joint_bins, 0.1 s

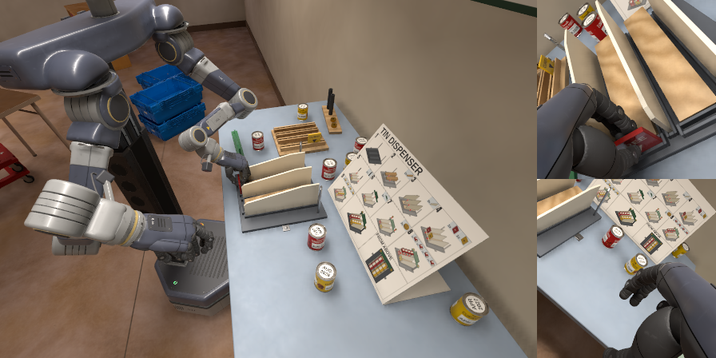R joints 91 49 -40 103 77 -111 -40, 336 -440 245, -1 0 -100, 86 51 -1, 59, tips 15 10 124, 24 83 125, 7 83 125, -10 40 66, -21 39 59. L joints -5 45 -94 99 12 -114 118, 328 -45 57, 2 0 -100, -92 -39 -2, 2, tips 15 -36 124, 24 -52 126, 7 -54 125, -10 -43 56, -22 -41 51. Torso joints 670. Base. Camera 579 -688 720, -16 70 -69, 98 17 -5

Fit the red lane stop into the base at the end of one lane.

128 128 128 128 128 128 128 156 128 128 128 128 128 128 128 128 128 128 128 128 128 128 128 128 128 128 128 128 128 128 0 128 132 130 129 125 129 128 127 130 128 128 128 128 128 128 128 128 128 128
